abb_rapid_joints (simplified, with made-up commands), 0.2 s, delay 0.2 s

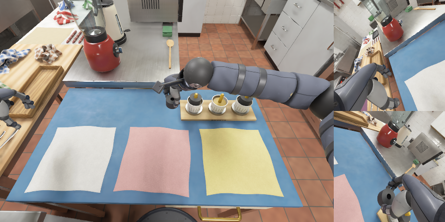R joints 78 31 -84 110 50 -71 58, 530 -20 991, 0 0 -100, 91 42 0, 41, tips 15 19 124, 24 74 125, 7 75 125, -10 43 55, -22 42 50. L joints 77 101 -82 119 73 -51 29, 434 470 1021, 0 0 -100, -100 -8 0, 66, tips 15 -6 125, 23 -87 125, 6 -88 126, -10 -40 66, -22 -39 60. Torso joints 732. Base. Head 0 52. Camera 126 1 1436, 62 0 -79, 0 -100 0
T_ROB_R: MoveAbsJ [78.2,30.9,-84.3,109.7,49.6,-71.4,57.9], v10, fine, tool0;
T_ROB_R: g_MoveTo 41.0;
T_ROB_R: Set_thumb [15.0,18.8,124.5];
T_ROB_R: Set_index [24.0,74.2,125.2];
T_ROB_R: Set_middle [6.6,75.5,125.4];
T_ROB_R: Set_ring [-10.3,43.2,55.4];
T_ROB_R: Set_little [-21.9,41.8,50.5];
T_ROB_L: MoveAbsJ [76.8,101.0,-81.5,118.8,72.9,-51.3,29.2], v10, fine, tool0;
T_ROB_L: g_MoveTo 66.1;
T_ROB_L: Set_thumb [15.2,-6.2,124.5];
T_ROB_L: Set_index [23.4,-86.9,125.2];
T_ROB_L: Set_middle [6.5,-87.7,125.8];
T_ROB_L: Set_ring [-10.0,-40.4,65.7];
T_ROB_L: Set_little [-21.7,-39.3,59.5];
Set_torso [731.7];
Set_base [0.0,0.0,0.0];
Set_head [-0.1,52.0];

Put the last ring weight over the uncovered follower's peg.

T_ROB_R: MoveAbsJ [80.4,38.2,-81.2,113.0,53.3,-74.6,57.6], v200, fine, tool0;
T_ROB_R: g_MoveTo 26.0;
T_ROB_R: Set_thumb [16.3,41.9,119.3];
T_ROB_R: Set_index [22.7,64.1,123.4];
T_ROB_R: Set_middle [6.3,63.2,122.1];
T_ROB_R: Set_ring [-10.6,43.6,55.3];
T_ROB_R: Set_little [-21.2,40.9,50.9];
T_ROB_L: MoveAbsJ [76.7,101.1,-81.6,118.8,72.8,-51.2,29.3], v10, fine, tool0;
T_ROB_L: g_MoveTo 66.2;
T_ROB_L: Set_thumb [15.2,-6.3,124.5];
T_ROB_L: Set_index [23.4,-87.8,125.1];
T_ROB_L: Set_middle [6.4,-87.8,125.8];
T_ROB_L: Set_ring [-10.0,-40.4,65.6];
T_ROB_L: Set_little [-21.0,-39.3,58.9];
Set_head [-0.1,51.8];
